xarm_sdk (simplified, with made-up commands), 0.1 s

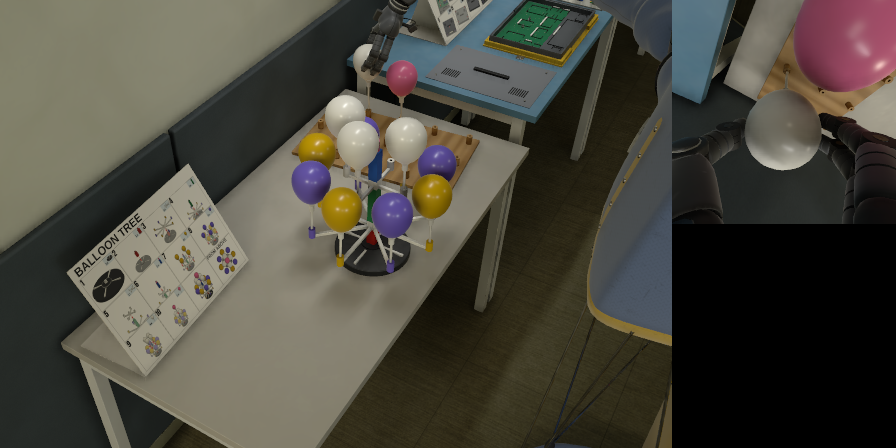R 925 -794 964, 39 17 -90, -41 91 0, 85, tips 0 -56 176, 15 52 178, -15 51 178. Base. Camera 217 1142 2138, 29 -69 -67, -92 -39 -1
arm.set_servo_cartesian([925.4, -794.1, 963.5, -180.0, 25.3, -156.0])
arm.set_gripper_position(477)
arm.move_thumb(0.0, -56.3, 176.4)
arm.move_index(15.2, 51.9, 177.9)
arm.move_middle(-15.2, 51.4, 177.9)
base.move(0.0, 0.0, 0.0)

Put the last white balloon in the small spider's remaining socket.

arm.set_servo_cartesian([914.3, -774.6, 1006.6, -180.1, 25.2, -153.2])
arm.set_gripper_position(395)
arm.move_thumb(0.0, -43.6, 175.5)
arm.move_index(15.2, 41.2, 177.1)
arm.move_middle(-15.2, 40.8, 177.1)
